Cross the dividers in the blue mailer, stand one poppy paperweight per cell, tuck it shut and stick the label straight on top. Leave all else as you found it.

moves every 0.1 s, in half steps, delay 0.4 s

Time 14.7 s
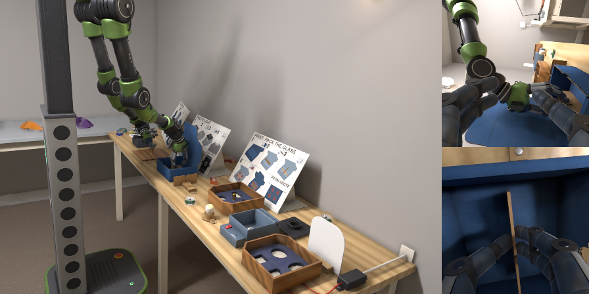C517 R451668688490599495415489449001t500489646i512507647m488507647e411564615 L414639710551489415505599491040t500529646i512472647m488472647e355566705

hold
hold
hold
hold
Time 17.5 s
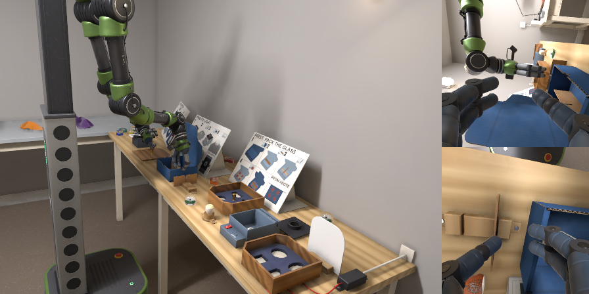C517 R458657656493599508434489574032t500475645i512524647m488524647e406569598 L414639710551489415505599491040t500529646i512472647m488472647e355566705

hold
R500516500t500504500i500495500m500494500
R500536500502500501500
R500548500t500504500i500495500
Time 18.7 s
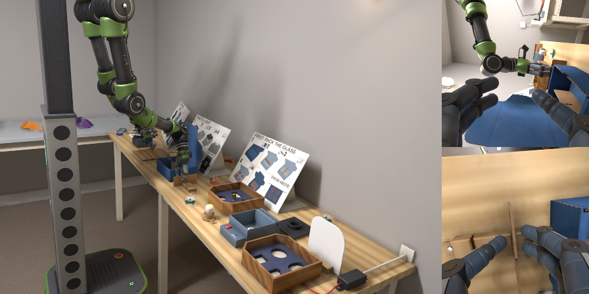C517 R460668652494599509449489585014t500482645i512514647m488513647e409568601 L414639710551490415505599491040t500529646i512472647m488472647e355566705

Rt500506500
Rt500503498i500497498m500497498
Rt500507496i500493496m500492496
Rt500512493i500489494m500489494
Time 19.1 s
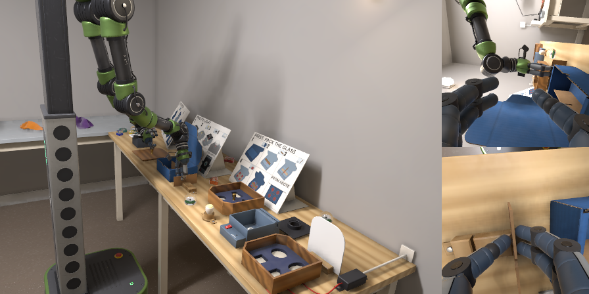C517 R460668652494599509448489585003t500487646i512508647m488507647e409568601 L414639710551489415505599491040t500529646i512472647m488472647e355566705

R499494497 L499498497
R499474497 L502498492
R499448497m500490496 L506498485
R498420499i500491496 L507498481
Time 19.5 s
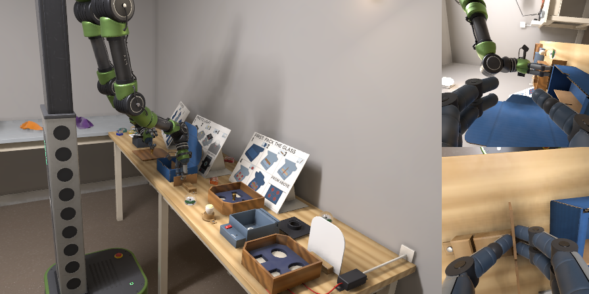C517 R460668652494599509449489585000t500489646i512506647m488506647e409568601 L414639710551489415505599491040t500529646i512472647m488472647e355566705

R496406500503500502500 L508498479
R486412508519500511500 L508498479
R478428517536500522500 L510496480
R470452524547500530500 L511496481
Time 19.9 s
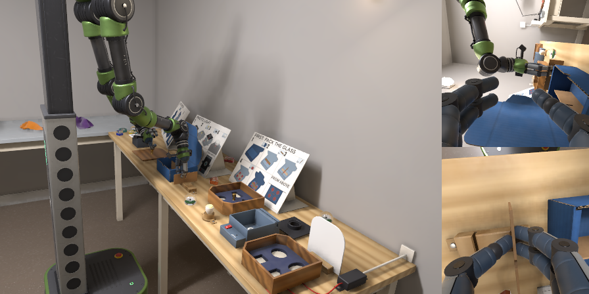C517 R460664652494599509449490585000t500490645i512505646m488505646e408568599 L414639709551489415505599491040t500529646i512472647m488472647e355566705

R466470529552500531500 L510498480
R464482530553500532500 L508498479
R465486531553500532500 L507498481
R465488528555500533500 L509498482
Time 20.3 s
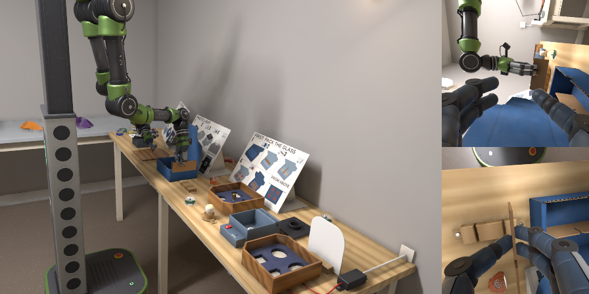C517 R458649653489598519450478584000t500490645i512505646m488505647e403569592 L416638706551490415505599491040t500529646i512472647m488472647e354567702

R464488530555500533500 L510498480
R464490530555502533500 L510496480
R465490531553502532500 L510498480
R464490530554500530500 L509498482
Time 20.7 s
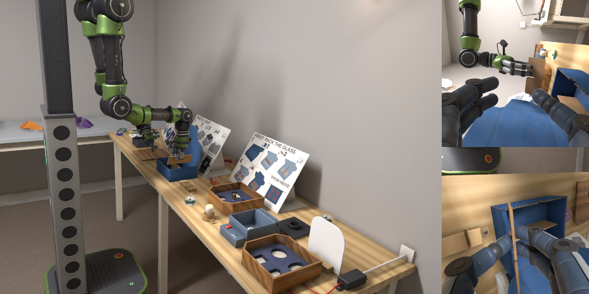C517 R451644660470582548458443571000t500490645i512505646m488505647e399569588 L418638702551490415505599491040t500529646i512472647m488472647e353567699

R463490531554500530500 L509498482
R463490531553500532500 L509496482
R464490532553502532500 L507498481
R464490532553502532500 L504498486
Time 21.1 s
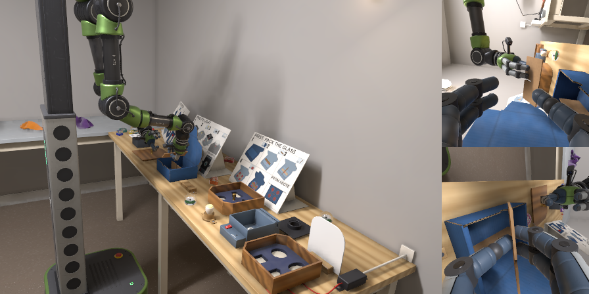C517 R445642666456554572473416546000t500490645i512505646m488505647e397569587 L420638699551490415505599491040t500529646i512472647m488472647e353568697

R465492531552502531500
R476494521534500520500
R488496509517500510500
hold
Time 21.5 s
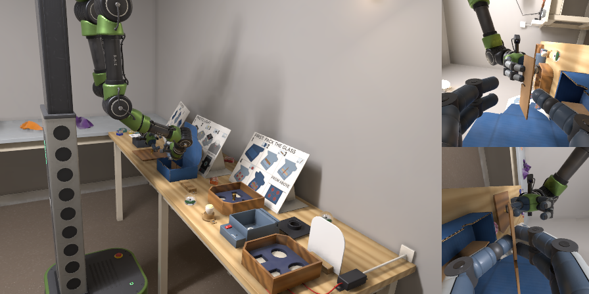C517 R438639672449517584491402515000t500490645i512505646m488505647e401569589 L422638696551490415505599491040t500529646i512472647m488472647e352568695

hold
hold
L506498485t500495500i500505500m500505500
L513498470497498501500i500506500m500506500
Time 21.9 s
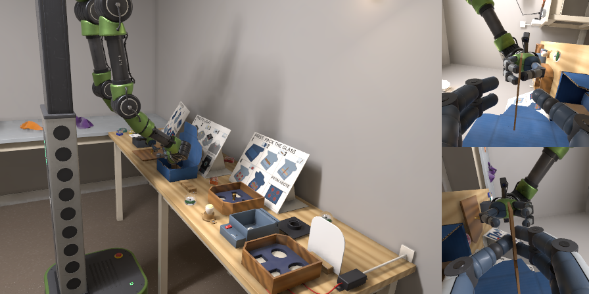C517 R433638677449489585506401491000t500490645i512505646m488505647e408569593 L422638695551490415505599491040t500529646i512472647m488472647e352568694

L517500464t500495500i500506500m500506500
L516500465t500495500i500506500m500506500
L517498468t500495500i500506500m500506500
L516498470t500495500i500506500m500506500
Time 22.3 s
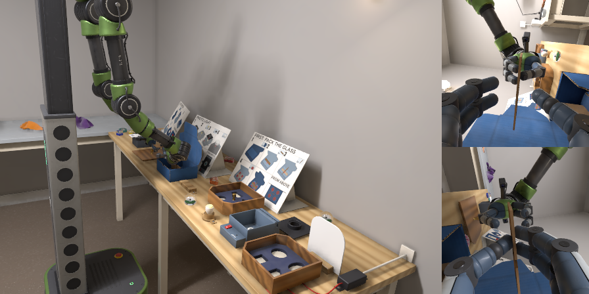C517 R433637677449489585506401491000t500490645i512505646m488505647e408569593 L422638694552490415505599491039t500528646i512472647m488472647e352568694

L510498480t500495500i500506500m500506500
Lt500495500i500506500m500506500
Lt500495500i500506500m500506500
Lt500495500i500506500m500506500
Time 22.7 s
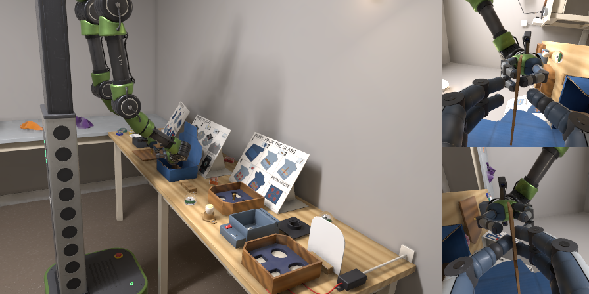C517 R433637677449489585506401491000t500490645i512505646m488505647e408569593 L426638688552489415505599490024t500521646i512480647m488480647e351569691

Lt500495500i500506500m500506500
Lt500495500i500506500m500506500
Lt500495500i500506499m500506499
Rm500489495 Lt500494500
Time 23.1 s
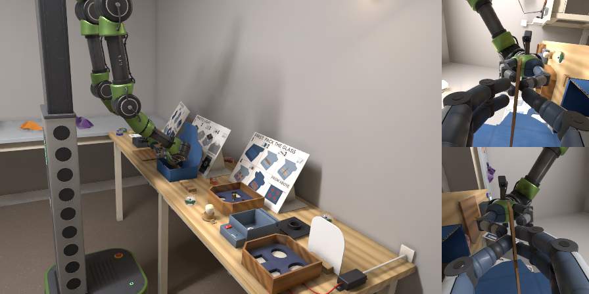C517 R433637677449489585506401491000t500490645i512505646m488505647e408569593 L427638686552489415505599490012t500516646i512487647m488487647e351569690

Lt500495498i500504498m500504498
Rt500508496i500493497m500492496 Lt500491495i500508496m500507496
Rt500503499i500498499m500497499 Lt500487493i500511495m500511495
Rt500499500i500501500m500501500 Lt500488493
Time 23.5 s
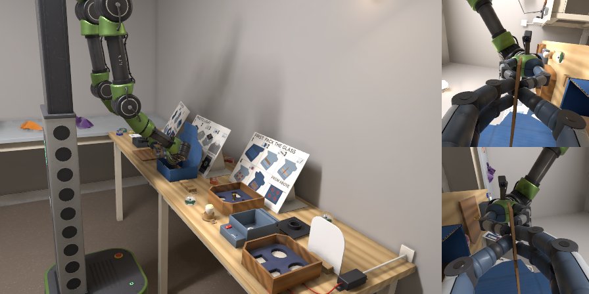C517 R433637677449489585506401491000t500490645i512505646m488505647e408569593 L427638686552489416505599490001t500511646i512493647m488493647e351569690

Rt500498500i500502500m500502500 Lt500488494i500511495
Rt500497500i500503500m500503500
Rt500496500i500504500m500504500
Rt500494500i500508500m500509500
Rt500497500
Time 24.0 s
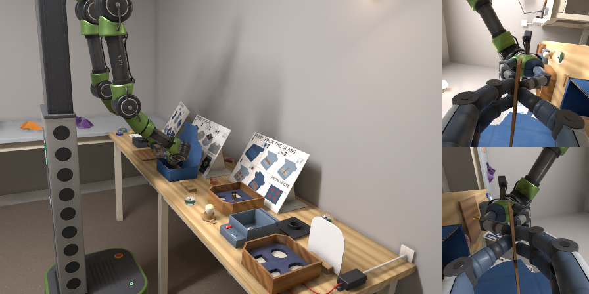C517 R433637677449489585506401491001t500489645i512507646m488506647e408569593 L427638686552489416505599490000t500509645i512494647m488494647e351569690

hold
Ri500503500
R500500496
R510500480
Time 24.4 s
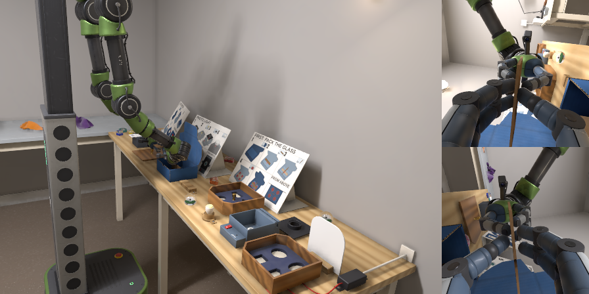C517 R433637677449489585506401491011t500483645i512512646m488512647e408569593 L427638686552489416505599490000t500509645i512494647m488494647e351569690

R522500464 L501500498503500502500
R531504448 L507502500519500511500
R534510439 L512504500536502522500
R537518434 L516506500548502529500
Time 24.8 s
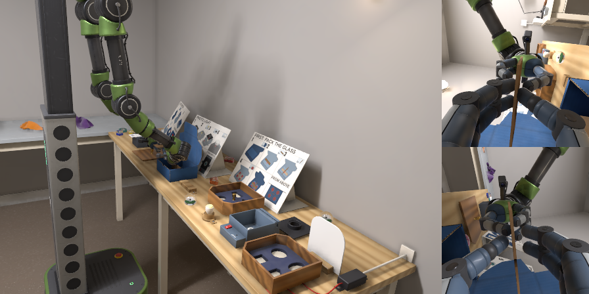C517 R433638676449489585506401491015t500483645i512516646m488516647e408569593 L427638686552489416505599490000t500509645i512494647m488494647e351569690

R537524431 L518506501552500531500
R537526434 L520506502554500530500
R534524439 L522506502554500530500
R523514458 L522508502553500532500
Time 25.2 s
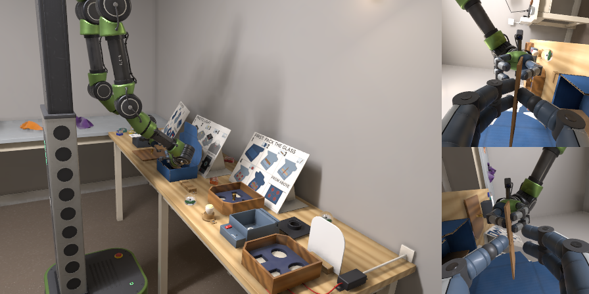C517 R439639667449489585506401491016t500483645i512516646m488516647e410569593 L429639686552505415496600504000t500509645i512494647m488494647e348569687

R510506480 L522508502552500531500
L521508501552500531500
L521506501554502530500
L521508501554502530500
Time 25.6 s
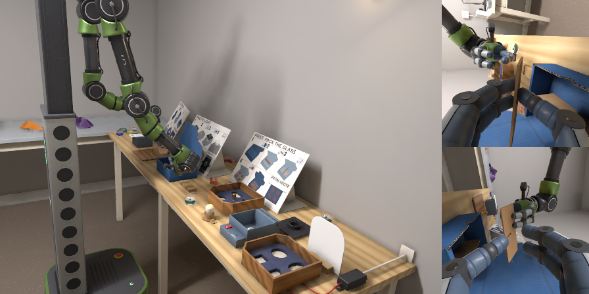C517 R446643655449489585506401491016t500483645i512516646m488516647e419567593 L432641687547543423477590536000t500509645i512494647m488494647e342569682

L522508499554500530500
L522510499553500532500
L523510497553500532500
L523514497552502531500
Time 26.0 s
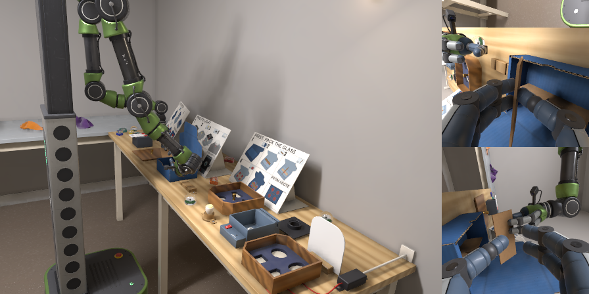C517 R447644654449489585506401491016t500483645i512516646m488516647e422566593 L436643687534574442461567563000t500509645i512494647m488494647e343569683

L522518499548502529500
L518528501534500520500
L512536503521500512500
L503530502
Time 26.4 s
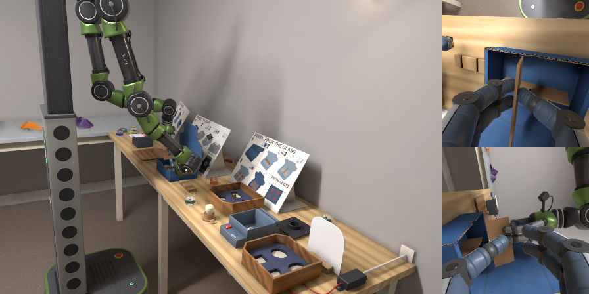C517 R447644654449489585506401491016t500483645i512516646m488516647e422566593 L440646688517594471451534580000t500509645i512494647m488494647e353569684

hold
hold
hold
hold
